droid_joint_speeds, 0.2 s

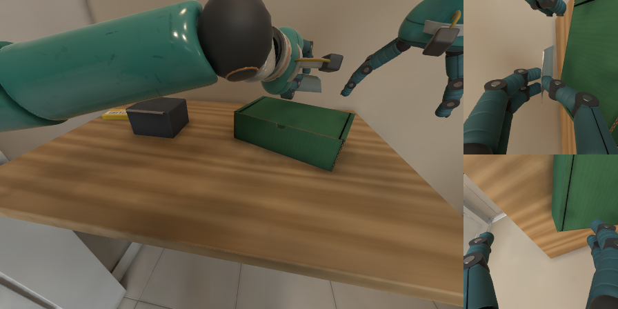R joints 106 59 -100 95 85 -61 -4, 576 -202 139, 32 -4 -95, 40 91 10, 126, tips 0 -75 145, 12 74 146, -12 73 146. L joints 59 30 -55 105 -5 -56 65, 599 -33 167, 88 -39 -27, -25 10 -96, 0, tips 0 8 144, 12 -6 146, -12 -4 146. Torso joints 471. Base. Head 12 35. Camera 194 18 238, 80 17 -57, 21 -98 0

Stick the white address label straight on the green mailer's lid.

[0.00, -0.01, 0.00, -0.02, 0.01, 0.00, -0.01, 0.00, 0.000, 0.000, 0.000, 0.000, 0.000, 0.000, 0.000, 0.000, 0.000, 0.00, 0.00, 0.00, 0.00, 0.00, 0.00, 0.00, 1.00, 0.000, 0.000, 0.000, 0.000, 0.000, 0.000, 0.000, 0.000, 0.000, 0.000, 0.000, 0.000, 0.00, 0.00, 0.00]
